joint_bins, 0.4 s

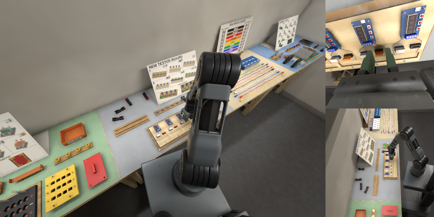R joints 27 31 126 1 23 -39, 379 -158 57, 1 0 -100, 21 -98 0, 29. Torso joints 526. Base. Head -19 53. Camera 10 143 746, 57 -20 -80, -32 -95 0

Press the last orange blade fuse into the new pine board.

132 151 70 127 163 124 79 128 128 128 128 128 128
